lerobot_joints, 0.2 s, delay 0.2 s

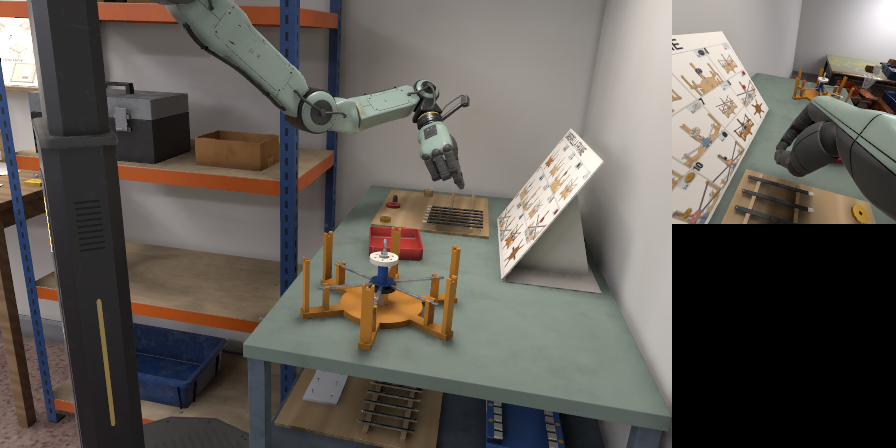R joints -4 43 56 -48 -111 138, 718 -140 137, 31 -38 -87, -75 -66 3, 0, tips 20 49 146, 23 62 148, 8 52 84, -13 48 76. Torso joints 699. Base. Camera -207 -1142 470, 47 82 -32, 87 -49 3
{"j1.pos": -3.6, "j2.pos": 43.3, "j3.pos": 56.3, "j4.pos": -47.7, "j5.pos": -111.1, "j6.pos": 138.2, "grip.pos": 0, "thumb_x.pos": 20.3, "thumb_y.pos": 48.7, "thumb_z.pos": 146.4, "index_x.pos": 23.1, "index_y.pos": 62.4, "index_z.pos": 147.7, "middle_x.pos": 8.1, "middle_y.pos": 52.4, "middle_z.pos": 84.3, "ring_x.pos": -13.3, "ring_y.pos": 48.4, "ring_z.pos": 75.6, "t1.pos": 699.0, "forward.pos": 0.0, "left.pos": 0.0, "turn_left.pos": 0.0}

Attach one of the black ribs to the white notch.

{"j1.pos": -4.9, "j2.pos": 46.6, "j3.pos": 50.2, "j4.pos": -46.4, "j5.pos": -112.1, "j6.pos": 144.3, "grip.pos": 1, "thumb_x.pos": 19.3, "thumb_y.pos": 41.7, "thumb_z.pos": 148.4, "index_x.pos": 21.1, "index_y.pos": 70.4, "index_z.pos": 150.7, "middle_x.pos": 8.1, "middle_y.pos": 52.5, "middle_z.pos": 85.7, "ring_x.pos": -13.3, "ring_y.pos": 48.4, "ring_z.pos": 79.6, "t1.pos": 699.0, "forward.pos": 0.3, "left.pos": 0.0, "turn_left.pos": 0.0}
